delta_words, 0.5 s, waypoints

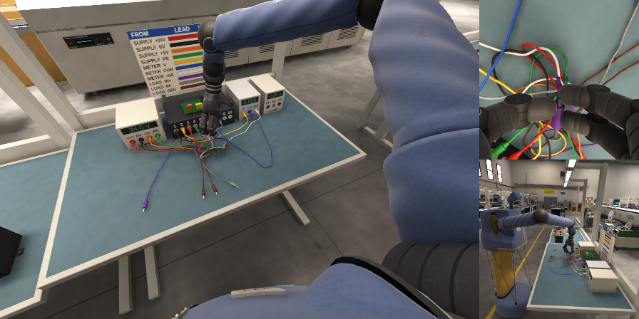R -118 517 621, -12 98 -16, -28 -18 -94, 2, tips 0 -14 159, 15 8 160, -15 12 161. Base. Head -15 48. Camera 640, 0 75 67, 100 0 0

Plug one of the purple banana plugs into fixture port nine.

R right 71 down 22 away 90 tipnear 2 cw 35 tipleft 2 close 2t500518488i500487491m500482490 B500500500
